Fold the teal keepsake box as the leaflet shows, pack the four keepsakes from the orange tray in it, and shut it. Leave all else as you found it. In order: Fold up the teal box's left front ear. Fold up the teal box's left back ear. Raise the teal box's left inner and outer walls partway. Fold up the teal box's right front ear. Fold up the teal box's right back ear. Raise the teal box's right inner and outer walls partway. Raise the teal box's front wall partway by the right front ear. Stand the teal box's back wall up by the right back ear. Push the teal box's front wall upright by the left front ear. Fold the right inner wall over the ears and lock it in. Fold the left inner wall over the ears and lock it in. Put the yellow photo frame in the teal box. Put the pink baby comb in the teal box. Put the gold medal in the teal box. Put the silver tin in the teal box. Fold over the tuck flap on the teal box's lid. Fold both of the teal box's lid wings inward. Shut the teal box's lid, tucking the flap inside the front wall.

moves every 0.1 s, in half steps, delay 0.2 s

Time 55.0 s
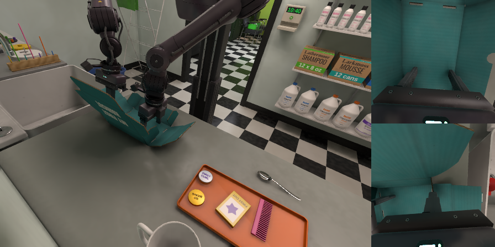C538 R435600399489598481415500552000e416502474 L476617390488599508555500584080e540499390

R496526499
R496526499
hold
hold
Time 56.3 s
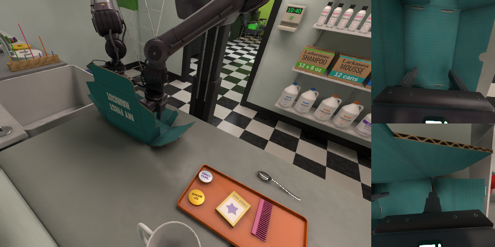C538 R437601402489598482415500552000e415502476 L476607390491599506554500584080e542492388

L529418507497500492460e523444491
L557446509497500492500e542458486
L580482513498500493500e548474486
L577518512498498495460e540498490
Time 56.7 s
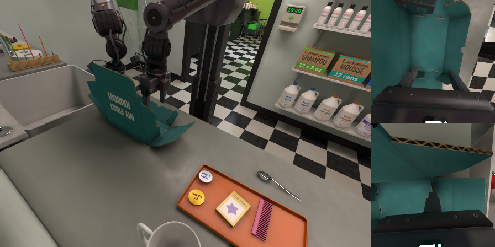C538 R437601402489598481415500552000e415502476 L483589392496600502554500584072e549480385

L560540510496500494462
L532530506498500495500
hold
hold
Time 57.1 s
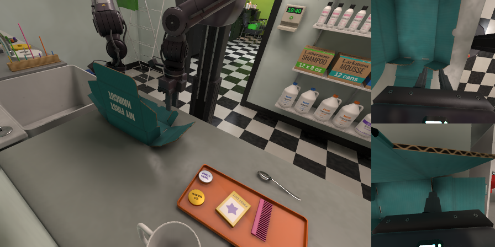C538 R438601402489598482415500552000e415503476 L496594394499600500554500584019e555481383

hold
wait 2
L502500501
hold
hold
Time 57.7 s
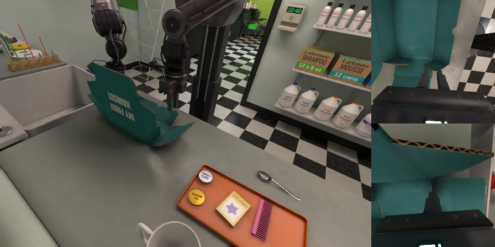C538 R438601402489598482415500552000e415503476 L496595394500600500554500584019e555481383

hold
L500508500
L500518500
L500522500
L500520500e498524499
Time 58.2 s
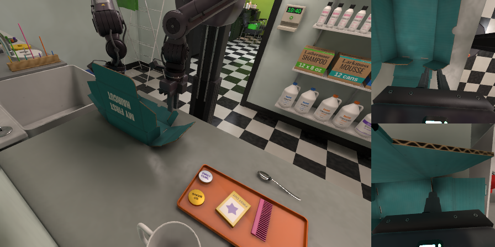C538 R438601402489598482415500552000e415503476 L496596394500600500554500584019e555482384

L497512497e499522497
L495512490e498522499
L488512481
L484516475
